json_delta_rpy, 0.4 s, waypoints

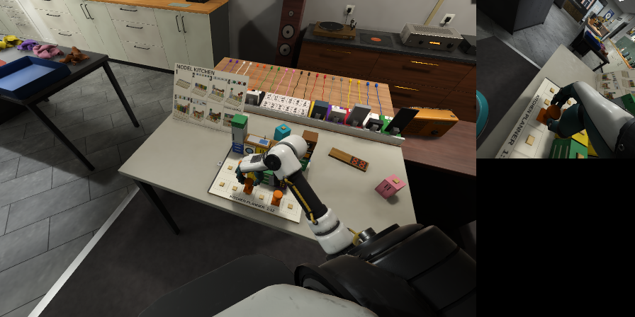R 397 -229 96, 0 2 -100, 70 72 1, 27, tips 15 26 124, 23 68 125, 6 69 125, -10 43 56, -22 42 51. Base. Head -24 50. Camera 60 -35 695, 58 -26 -77, -41 -91 0

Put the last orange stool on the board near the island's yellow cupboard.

{"arm": {"position": {"x": -0.6, "y": -0.6, "z": -19.4}, "rotation": {"roll": 0.1, "pitch": 0.1, "yaw": 0.0}, "grip": 0.13, "thumb": {"thumb_x": 0.7, "thumb_y": 13.0, "thumb_z": -3.6}, "index": {"index_x": -0.9, "index_y": -6.7, "index_z": -1.6}, "middle": {"middle_x": 0.0, "middle_y": -5.9, "middle_z": -1.9}, "ring": {"ring_x": -0.5, "ring_y": -0.4, "ring_z": 0.2}, "little": {"little_x": 0.4, "little_y": 0.0, "little_z": 0.1}}}
